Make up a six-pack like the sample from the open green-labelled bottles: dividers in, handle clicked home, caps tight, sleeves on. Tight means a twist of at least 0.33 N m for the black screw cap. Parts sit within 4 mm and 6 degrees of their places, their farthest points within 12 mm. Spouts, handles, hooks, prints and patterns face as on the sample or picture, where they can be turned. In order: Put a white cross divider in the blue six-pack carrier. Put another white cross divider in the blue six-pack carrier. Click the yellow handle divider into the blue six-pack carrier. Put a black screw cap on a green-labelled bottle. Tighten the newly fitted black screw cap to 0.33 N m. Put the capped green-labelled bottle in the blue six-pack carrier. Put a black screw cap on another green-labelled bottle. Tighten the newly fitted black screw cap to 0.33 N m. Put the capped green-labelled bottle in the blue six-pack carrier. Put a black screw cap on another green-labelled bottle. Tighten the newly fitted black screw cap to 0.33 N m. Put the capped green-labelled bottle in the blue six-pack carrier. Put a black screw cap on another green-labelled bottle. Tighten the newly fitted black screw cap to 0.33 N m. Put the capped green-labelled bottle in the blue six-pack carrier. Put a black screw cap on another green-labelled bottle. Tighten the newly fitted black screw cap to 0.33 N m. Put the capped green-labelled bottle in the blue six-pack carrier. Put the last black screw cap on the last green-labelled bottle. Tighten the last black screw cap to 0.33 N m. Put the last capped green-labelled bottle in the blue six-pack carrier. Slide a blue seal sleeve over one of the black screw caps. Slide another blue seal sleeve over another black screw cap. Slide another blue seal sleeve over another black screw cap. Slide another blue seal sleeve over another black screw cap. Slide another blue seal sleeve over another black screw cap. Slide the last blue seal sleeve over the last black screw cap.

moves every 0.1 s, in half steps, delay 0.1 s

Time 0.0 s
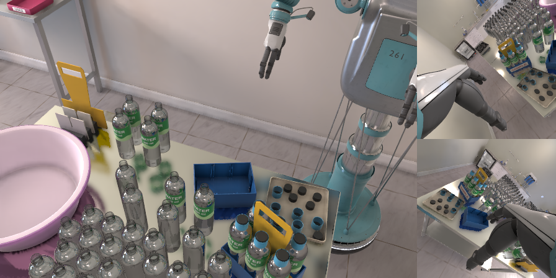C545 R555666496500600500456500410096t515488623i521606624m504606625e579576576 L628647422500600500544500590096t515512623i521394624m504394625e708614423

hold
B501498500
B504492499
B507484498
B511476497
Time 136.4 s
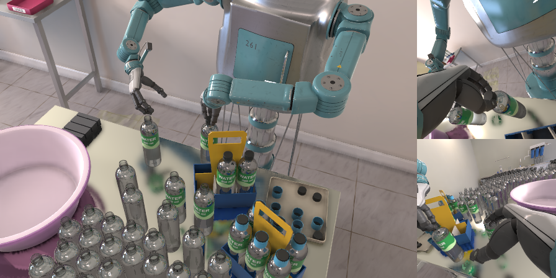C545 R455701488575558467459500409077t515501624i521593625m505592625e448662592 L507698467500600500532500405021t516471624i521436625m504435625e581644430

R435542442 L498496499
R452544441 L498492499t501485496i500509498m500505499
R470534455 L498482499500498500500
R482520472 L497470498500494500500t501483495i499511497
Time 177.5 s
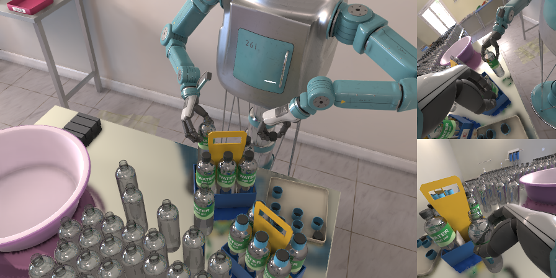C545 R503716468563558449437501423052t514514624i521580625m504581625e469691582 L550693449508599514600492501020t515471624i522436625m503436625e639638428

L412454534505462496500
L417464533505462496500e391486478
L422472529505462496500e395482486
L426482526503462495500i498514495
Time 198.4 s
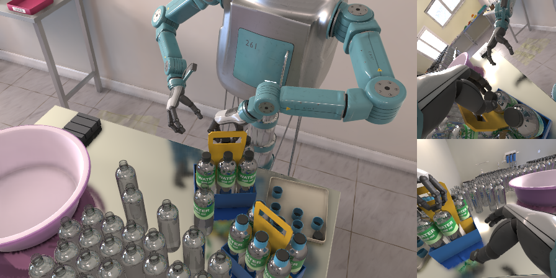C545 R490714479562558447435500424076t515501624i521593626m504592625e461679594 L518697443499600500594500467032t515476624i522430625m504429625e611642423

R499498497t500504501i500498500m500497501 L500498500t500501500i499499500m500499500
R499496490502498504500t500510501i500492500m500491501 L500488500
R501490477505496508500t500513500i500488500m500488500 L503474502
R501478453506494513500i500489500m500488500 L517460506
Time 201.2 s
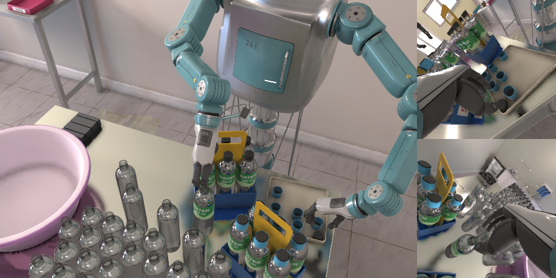C545 R503686398500600500472500404040t515519625i521575625m504574625e485646491 L590733393499600500593501463036t516479624i521428625m504428625e644652433

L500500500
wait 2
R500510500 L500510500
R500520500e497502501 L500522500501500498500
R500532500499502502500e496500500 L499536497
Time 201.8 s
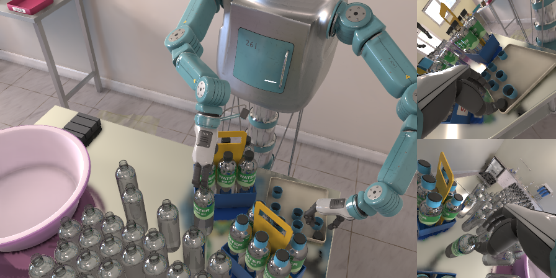C545 R503689398500600500472500404040t515519625i521575625m504574625e485647491 L590735393500600500593500463036t516479624i521428625m504428625e642654433

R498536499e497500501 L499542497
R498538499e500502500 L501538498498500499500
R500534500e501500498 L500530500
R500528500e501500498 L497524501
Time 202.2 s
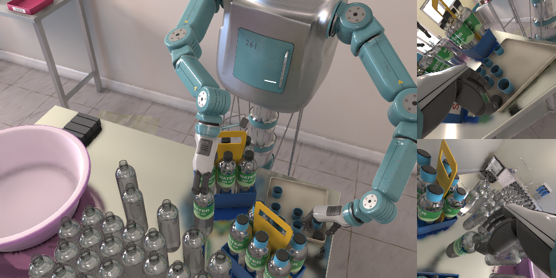C545 R503696398500600500471499404040t515519625i521575625m504574625e485647491 L590743392500600500593500463036t516479624i521428625m504428625e638658433

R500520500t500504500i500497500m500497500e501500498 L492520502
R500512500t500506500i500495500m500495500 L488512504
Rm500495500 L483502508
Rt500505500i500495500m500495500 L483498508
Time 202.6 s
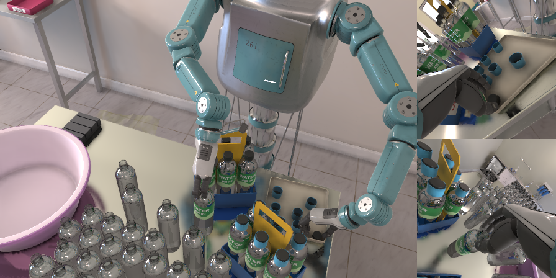C545 R503699398500600500471499404031t515524625i521570625m504570625e485647491 L587746393500600500593499463036t516479624i521428625m504428625e636660433

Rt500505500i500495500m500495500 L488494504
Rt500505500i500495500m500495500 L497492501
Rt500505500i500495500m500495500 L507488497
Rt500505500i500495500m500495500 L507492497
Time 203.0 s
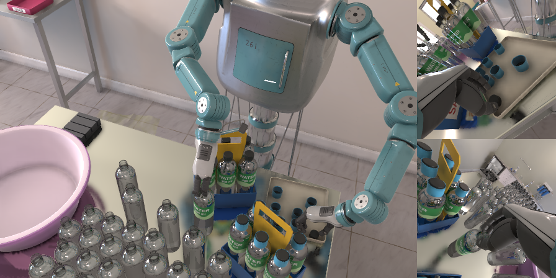C545 R503699398500600500471499404020t515530625i521564625m504564625e485647491 L586744393501600500593499463036t516479624i521428625m504428625e637659433

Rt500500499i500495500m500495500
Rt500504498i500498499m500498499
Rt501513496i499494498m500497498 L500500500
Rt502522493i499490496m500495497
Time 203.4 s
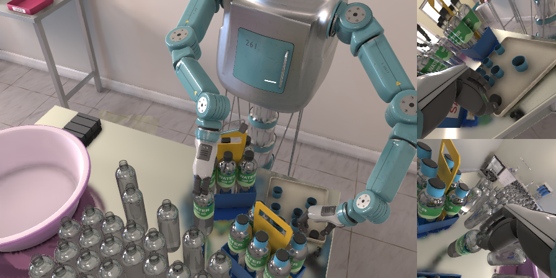C545 R503699398500600499471499404017t515531624i521562625m504563625e485647491 L587744393500600500593499463036t516479624i521428625m504428625e637658433

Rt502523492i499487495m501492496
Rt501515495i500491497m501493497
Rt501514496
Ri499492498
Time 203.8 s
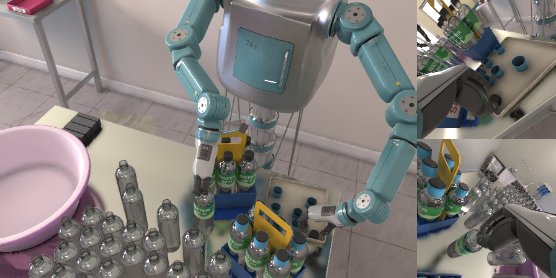C545 R503699398500600499471499404015t516532624i522561625m504564625e485647491 L587744393500600500593499463036t516479624i521428625m504428625e637658433

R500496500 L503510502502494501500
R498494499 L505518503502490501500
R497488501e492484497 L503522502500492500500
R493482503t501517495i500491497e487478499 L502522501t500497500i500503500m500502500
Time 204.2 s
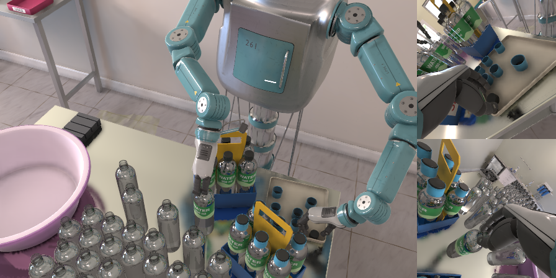C545 R502699398500600500471500404015t516532624i521562625m504563625e484646491 L587747394500600500595500467036t516479624i521428625m504428625e638660434

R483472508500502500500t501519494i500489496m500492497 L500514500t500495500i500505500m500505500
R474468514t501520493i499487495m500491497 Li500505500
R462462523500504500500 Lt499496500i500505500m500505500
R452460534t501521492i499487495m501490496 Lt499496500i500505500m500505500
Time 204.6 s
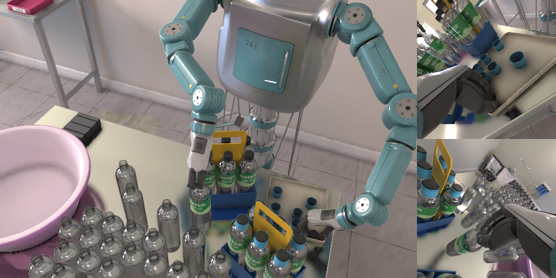C545 R497693401500600500469499405014t516533624i521561625m504562625e477643493 L587749394500600500595500468025t515474624i521434625m504433625e636661434

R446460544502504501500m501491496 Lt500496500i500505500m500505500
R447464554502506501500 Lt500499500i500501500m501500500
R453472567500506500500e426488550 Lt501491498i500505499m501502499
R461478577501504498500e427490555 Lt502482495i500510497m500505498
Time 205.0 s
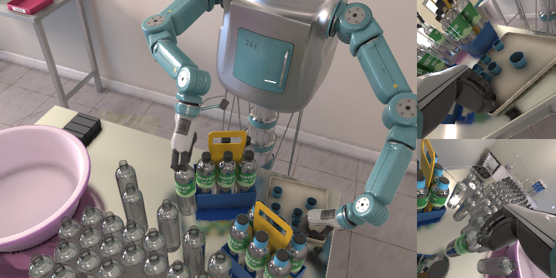C545 R486686412499600499466499406014t516533624i521561625m504562625e462641502 L587749393500600500595500468023t515473625i521436626m504434625e637661434

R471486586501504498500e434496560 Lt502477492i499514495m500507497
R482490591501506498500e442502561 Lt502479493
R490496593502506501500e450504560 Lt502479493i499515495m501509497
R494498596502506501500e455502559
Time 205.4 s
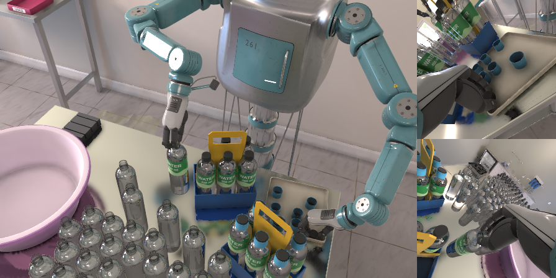C545 R482684431499600499462499407014t516533624i521561625m504562625e449641515 L587749394500600500595500468020t515471624i521437625m504435625e636661434

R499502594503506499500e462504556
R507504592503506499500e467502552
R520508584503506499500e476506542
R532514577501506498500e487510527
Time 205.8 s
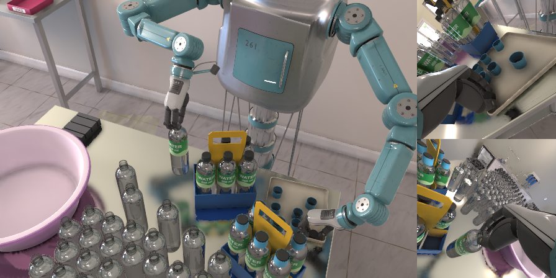C545 R483685450499600500458499409014t516533624i521561625m504562625e442642526 L587749394500600500595500468020t515471624i521437625m505435625e637661434

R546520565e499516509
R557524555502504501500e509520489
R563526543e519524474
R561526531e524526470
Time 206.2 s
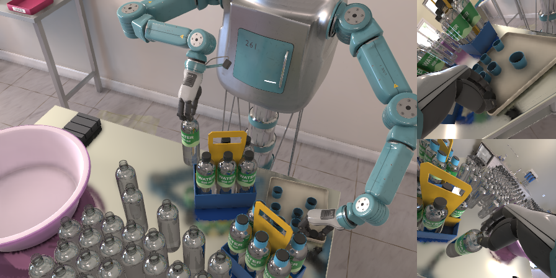C545 R494690462499600500456499410014t516533624i521561625m504562625e444646525 L587748394500600500595500468020t515471624i521437625m505435625e637661434

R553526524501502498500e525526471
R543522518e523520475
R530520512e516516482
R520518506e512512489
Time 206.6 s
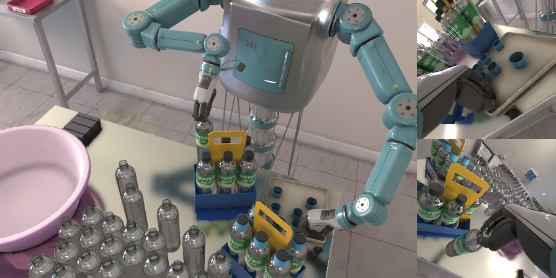C545 R503696466500600500455500411014t516533624i521561625m504562625e448651520 L587749394500600500595500468020t515471624i521437625m505435625e637661434

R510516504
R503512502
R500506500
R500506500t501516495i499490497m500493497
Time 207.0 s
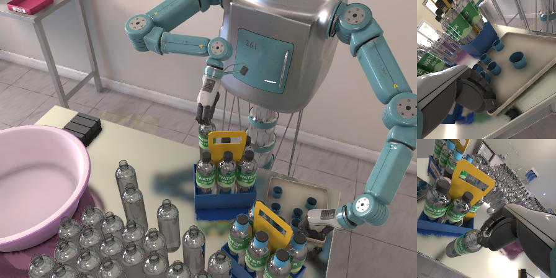C545 R504699467500600500455500411014t516533624i521561625m504562625e449653520 L587749394500600500595500468020t515471624i521437625m505435625e637661434

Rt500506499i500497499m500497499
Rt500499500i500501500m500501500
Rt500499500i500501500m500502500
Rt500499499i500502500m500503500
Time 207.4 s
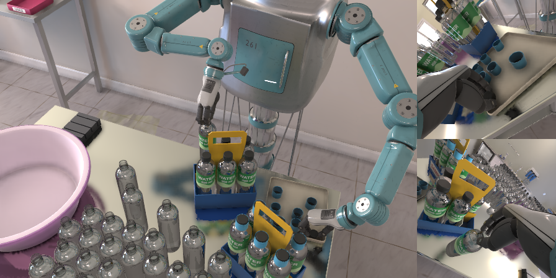C545 R505699467500600500455500411018t516530625i521562625m504564625e449653520 L588749394500600500595500468020t515471624i521437625m505435625e637661434

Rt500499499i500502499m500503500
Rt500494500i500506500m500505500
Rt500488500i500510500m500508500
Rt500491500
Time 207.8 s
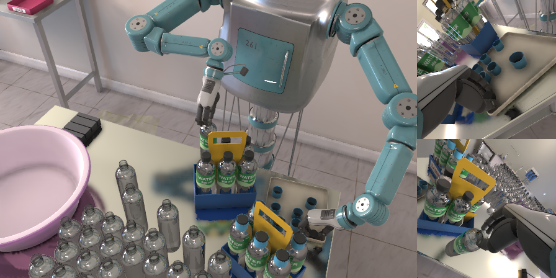C545 R504699467500600500455500411030t516525624i521569625m504570625e449653520 L587749394500600500595500468020t515471624i521437625m505435625e637661434

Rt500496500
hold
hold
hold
